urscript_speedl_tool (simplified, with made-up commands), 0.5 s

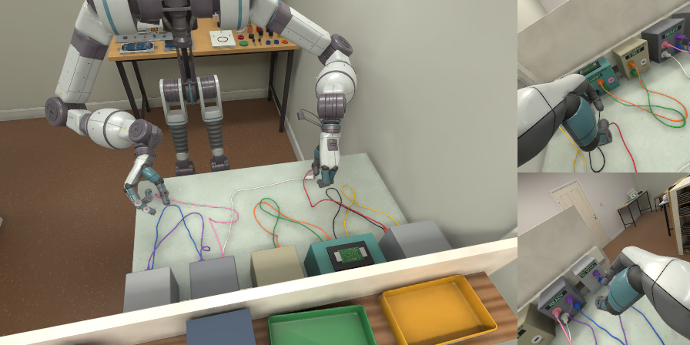R -281 782 524, 64 47 -60, -68 0 -73, 16, tips 21 33 153, 23 83 155, 9 55 93. L 239 797 654, -9 99 -9, -17 8 98, 10, tips 24 -36 134, 26 -80 135, 9 -54 93. Base. Camera 943, 3 76 65, 100 -4 0

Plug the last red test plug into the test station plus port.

right: speedl(in_tool([0.000, 0.000, 0.000, 0.00, 0.00, 0.00]), a=5)
right: rq_move(222)
right: set_thumb([0.000, 0.000, 0.000])
right: set_index([0.000, 0.000, 0.000])
right: set_middle([0.000, 0.000, 0.000])
left: speedl(in_tool([-0.018, 0.026, 0.010, 0.23, -0.18, -0.65]), a=5)
left: rq_move(232)
left: set_thumb([0.000, 0.000, 0.000])
left: set_index([0.000, 0.000, 0.000])
left: set_middle([0.000, 0.000, 0.000])
set_base([0.000, 0.000, 0.000])
